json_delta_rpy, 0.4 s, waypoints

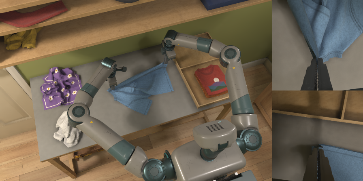R 748 -102 884, 7 0 -100, -100 0 -7, 3. L 680 288 859, 3 1 -100, -100 0 -3, 4. Base. Camera -106 368 2191, 47 -14 -87, -30 -95 -1

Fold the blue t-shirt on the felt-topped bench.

{"right": {"position": {"x": -69.1, "y": -1.1, "z": 60.6}, "rotation": {"roll": -0.2, "pitch": -3.2, "yaw": -0.1}, "grip": 0.00}, "left": {"position": {"x": -57.8, "y": 0.1, "z": 46.1}, "rotation": {"roll": -0.3, "pitch": 2.3, "yaw": 0.3}, "grip": 0.02}, "base": {"forward": 0.0, "left": -0.2, "turn_left": 0.0}}
